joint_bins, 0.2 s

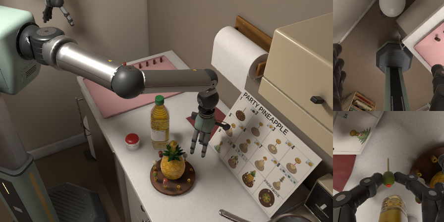R joints 87 108 -103 70 -70 10 -125, 205 -785 137, 10 0 -99, -99 4 -10, 13, tips 0 -16 144, 23 78 145, 0 14 146, -23 79 145. L joints 123 19 -125 92 -67 31 -110, 570 125 309, 0 0 -100, 0 -100 0, 126, tips 0 76 145, 23 -74 147, 0 -74 147, -23 -74 147. Torso joints 914. Base. Camera -685 -962 1113, 68 26 -68, 36 -93 0

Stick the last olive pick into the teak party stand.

116 131 126 110 121 150 105 0 128 128 128 128 128 128 128 128 128 128 128 128 128 128 128 128 128 128 128 255 128 128 128 128 128 128 128 128 128 128 128 128 128 128 128 128
